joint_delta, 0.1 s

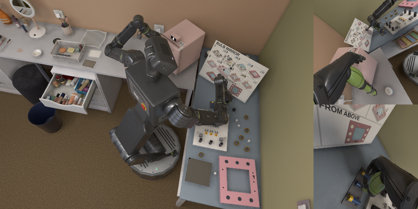R joints 52 17 -67 73 24 -100 83, 523 -163 28, -29 -10 -95, 73 -66 -15, 5, tips 18 32 106, 18 62 108, 6 43 74, -10 40 66, -21 39 60. L joints -16 57 57 138 101 -101 -7, 260 343 309, -1 0 -100, -78 63 0, 96, tips 15 12 123, 21 -106 124, 4 -106 125, -13 -107 122, -28 -104 102. Torso joints 444. Base. Camera -333 -567 1441, 27 41 -87, 83 -56 0

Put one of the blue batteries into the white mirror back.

R499502501504500498500499t500500500i500500500m500500500r500500500l500500500
